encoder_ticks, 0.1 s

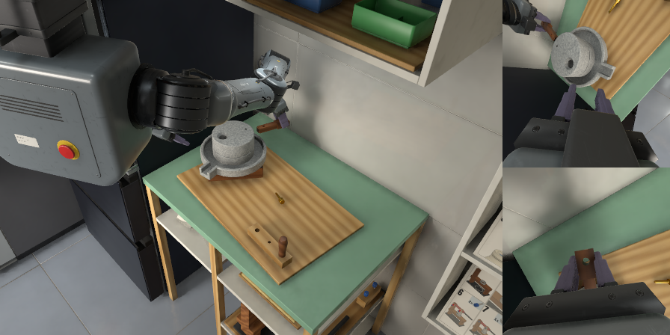R joints 64 20 -67 36 -61 -41 -43, 676 -319 157, 24 -26 -94, -74 -67 0, 31. L joints 25 18 -61 118 -41 -76 6, 387 -73 251, 53 -35 -77, -78 15 -61, 38. Torso joints 689. Base. Camera -619 -580 1125, 71 21 -67, 29 -96 1
2771,2276,1283,2457,1354,1586,1561,31,2330,2258,1354,3394,1576,1186,2112,38,689,0,0,2048

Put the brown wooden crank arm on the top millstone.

2758,2281,1282,2485,1350,1574,1584,0,2330,2258,1355,3394,1576,1187,2112,38,689,0,0,2048
